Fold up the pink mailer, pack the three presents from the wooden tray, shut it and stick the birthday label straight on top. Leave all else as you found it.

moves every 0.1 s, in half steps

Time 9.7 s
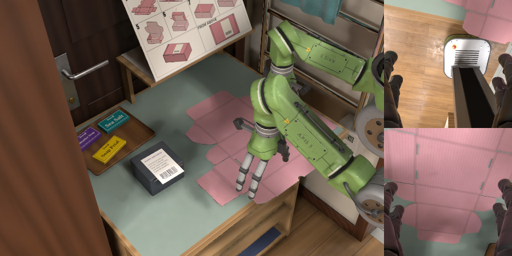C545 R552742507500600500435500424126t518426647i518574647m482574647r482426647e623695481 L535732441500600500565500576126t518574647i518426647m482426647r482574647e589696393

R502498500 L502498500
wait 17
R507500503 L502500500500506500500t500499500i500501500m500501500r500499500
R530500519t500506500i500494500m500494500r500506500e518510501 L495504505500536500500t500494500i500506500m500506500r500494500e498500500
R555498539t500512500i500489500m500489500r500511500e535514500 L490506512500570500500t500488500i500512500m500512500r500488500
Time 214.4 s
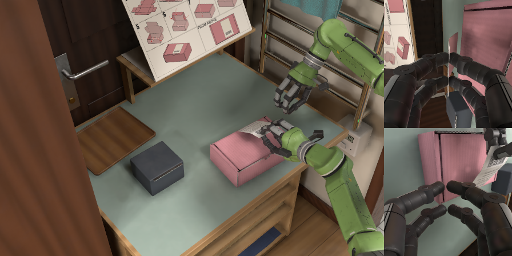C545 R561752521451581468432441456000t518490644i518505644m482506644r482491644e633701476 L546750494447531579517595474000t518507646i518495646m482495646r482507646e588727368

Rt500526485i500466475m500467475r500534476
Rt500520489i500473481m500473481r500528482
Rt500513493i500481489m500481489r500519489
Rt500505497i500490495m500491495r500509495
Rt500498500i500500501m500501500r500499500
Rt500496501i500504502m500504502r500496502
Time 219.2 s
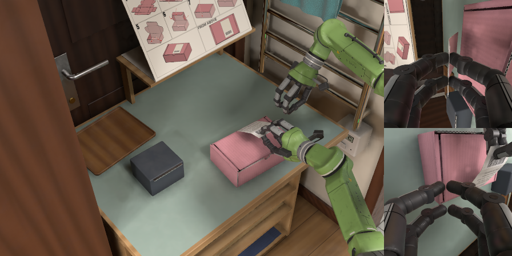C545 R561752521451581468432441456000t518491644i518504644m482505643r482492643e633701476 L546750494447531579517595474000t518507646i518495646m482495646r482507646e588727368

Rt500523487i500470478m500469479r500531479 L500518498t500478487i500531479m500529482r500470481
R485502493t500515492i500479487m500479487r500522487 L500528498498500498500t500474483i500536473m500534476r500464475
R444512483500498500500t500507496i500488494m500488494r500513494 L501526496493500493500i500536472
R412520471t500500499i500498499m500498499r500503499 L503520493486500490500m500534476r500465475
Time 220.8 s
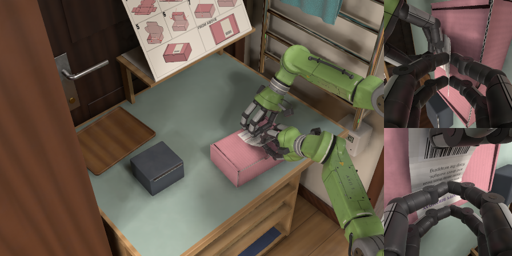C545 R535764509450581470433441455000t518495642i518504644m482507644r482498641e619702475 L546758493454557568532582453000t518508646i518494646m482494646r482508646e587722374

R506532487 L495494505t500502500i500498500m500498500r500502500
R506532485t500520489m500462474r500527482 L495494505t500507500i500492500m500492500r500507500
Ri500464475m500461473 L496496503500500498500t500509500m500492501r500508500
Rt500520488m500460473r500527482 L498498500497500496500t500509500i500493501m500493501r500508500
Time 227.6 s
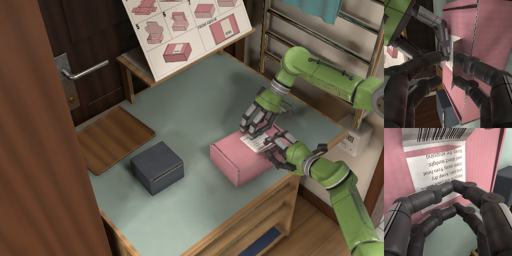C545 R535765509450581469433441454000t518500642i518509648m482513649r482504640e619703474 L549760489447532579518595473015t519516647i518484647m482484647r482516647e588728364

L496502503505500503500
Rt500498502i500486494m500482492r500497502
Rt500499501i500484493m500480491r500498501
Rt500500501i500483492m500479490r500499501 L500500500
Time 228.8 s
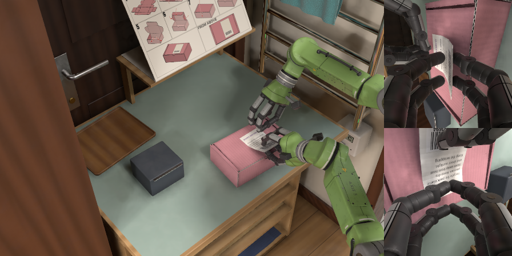C545 R540759510451581468433441455000t518497644i518507648m482507648r482497644e623702473 L548761490454556569531583453006t519511647i518489647m482489647r482511647e587723371

Rt500501500i500488494m500488494r500505498 Lt500495500i500505500m500505500r500494500
Rt500497502i500493497m500493497r500500501 Lt500495500i500505500m500505500r500494500
Rt500497501i500494497m500494497r500499500 Lt500498500m500503500r500498500
R502498498 Lt500496498i500506497m500505497r500494497
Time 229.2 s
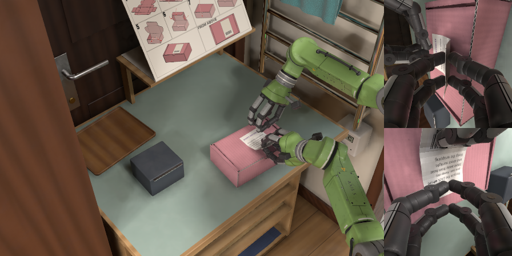C545 R540759510451581468433441455000t518495645i518507648m482506647r482494645e623702474 L547761491454556569532583453000t519507647i518492647m482492647r482507648e587722371

R506496499 Lt500493496i500511494m500510494r500489494
R514496500 L504500499498500498500t500491495i500514493m500513493r500486493
R527496503 L504500501493500497500
R546500510 L504502499493500497500
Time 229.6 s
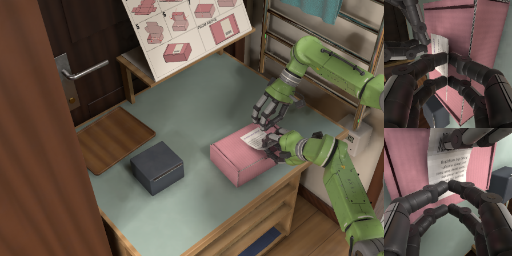C545 R544758511451581468433441455000t518494645i518506647m482506647r482493645e625703473 L548761491455559567533581451000t519506646i518493646m482493646r482506646e587722372

R553508513 L504504497495500497500i500512494r500488494
R540518509 L503504495
R521524503 L503504495m500512495
R506526499 L501504496
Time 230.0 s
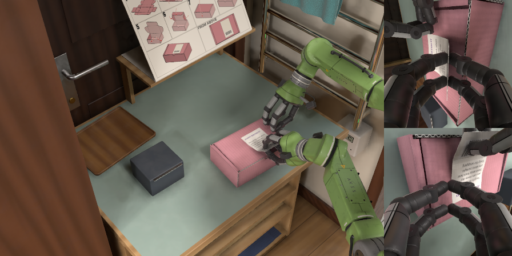C545 R551762513451581467433441455000t518494645i518506647m482506647r482493645e630705473 L548762490455560566534580450000t519505646i518494646m482493646r482505646e587722372

R500522498 L501502496
R500518498
R501518496
Rm500494497
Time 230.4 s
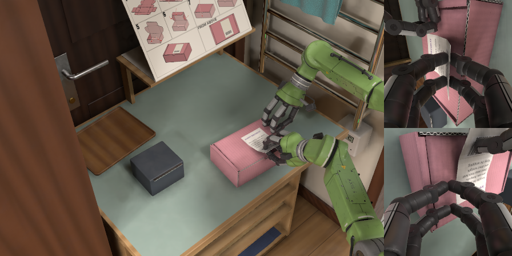C545 R552764514450581469433441455000t518494645i518507647m482508647r482497643e629706473 L549762490455560566533580450000t519505646i518494646m482494646r482505646e587722372

R499516494t500502500i500492496m500490496r500501500
Rt500505498i500486493m500484493r500506498
Rt500506497m500483492r500506497
Rt500505498 L500498500
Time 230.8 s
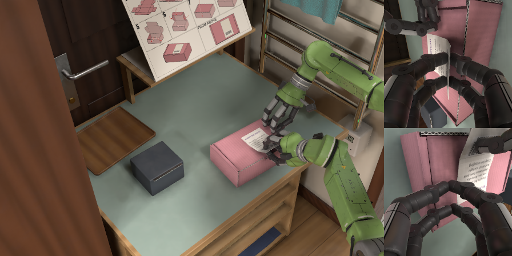C545 R552764514451581469433442455000t518495644i518506647m482509647r482499643e630706473 L549762490455560566533580450000t519505646i518494646m482494646r482505646e587722372

Rt500505498i500486493r500506498 L496488503495500497500
L493478507488500492500
Rt500506498i500485493m500482492r500506498 L490472514484498489500
L487470517482500487500
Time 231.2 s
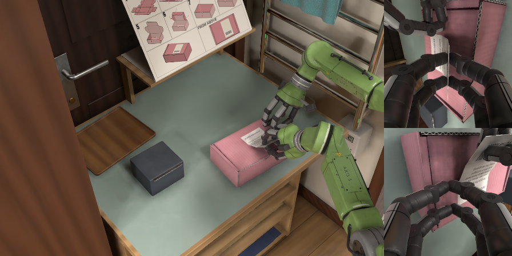C545 R552764514451581469433442455000t518495644i518506647m482509648r482499643e630706473 L548759491458567561537574445000t519505646i518494646m482494646r482505646e586719377

L487466518484500489500
L487462517488500492500
L485460517
L486460515500500500500
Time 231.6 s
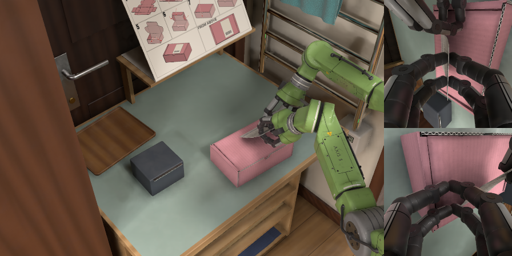C545 R552764514451581469433442455000t518496644i518506647m482509648r482499643e630706473 L545750496462574556541567439000t519505646i518494646m482494646r482505646e584715386

L490462512511500506500
L492466510520500513500
L496476503528500520500
L501488496530500521500
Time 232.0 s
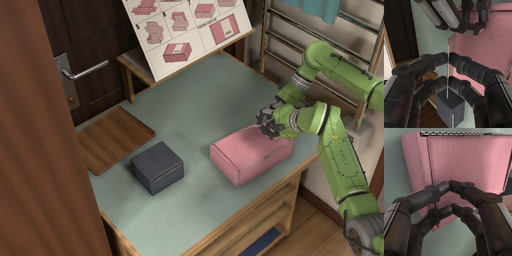C545 R552764514451581469433442455000t518496644i518506647m482509648r482499643e629706473 L543744498456563564535578448000t519505646i518494646m482494646r482505646e585716383

L503500491532500521500
L504512489532500521500
L504522489532500523500
L505524491530500519500
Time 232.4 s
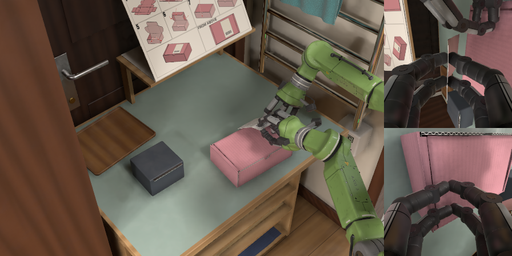C545 R552764514451581469433442455000t518496645i518506647m482509648r482499643e629706473 L544746496448537577521593470000t519505646i518494646m482493646r482505646e587723373

L505516495518500511500
hold
hold
hold
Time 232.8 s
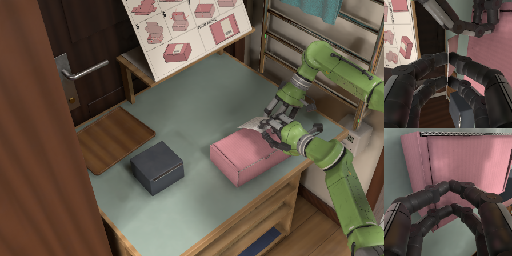C545 R552764514451581469433442455000t518496645i518506647m482509648r482499643e629706473 L545746496446531579518595475000t519505646i518494646m482493646r482505646e588726370

L492514501500508500500
L486526502500516500500
L488530502
L494528501500504500500
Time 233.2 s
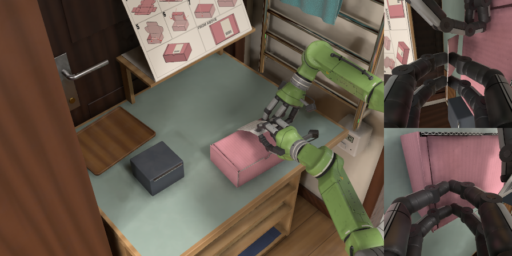C545 R552764514451581469433442455000t518496645i518506647m482509648r482499643e629706473 L543751497452531582516595473000t519505646i518494646m482493646r482505646e587726370

L498524500
L500520498495500497500
L501518496486500492500
L503518491475500486500
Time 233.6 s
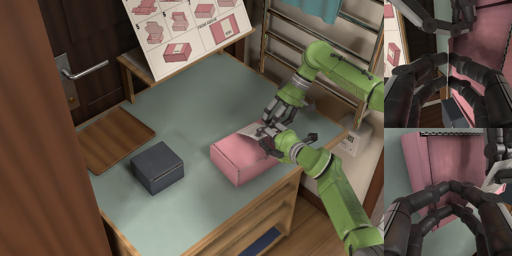C545 R552764514451581469433442455000t518496645i518506647m482509648r482499643e629706473 L543756496454538580519592467000t519505646i518494646m482493646r482505646e587726370

L503518491469500483500
L501518496468500481500
L500518500468500481500
L500514502473500482500
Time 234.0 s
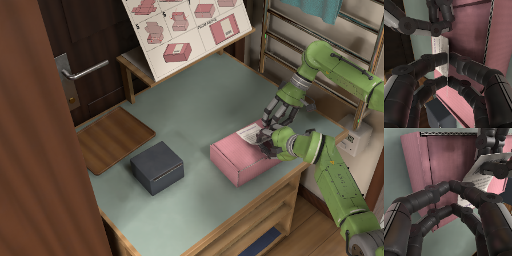C545 R552764514451581469433442455000t518496645i518506647m482509648r482499643e629706473 L544761495460561569530579447000t519505646i518494646m482493646r482505646e586721376

L498508502482500489500
L498502500
hold
hold
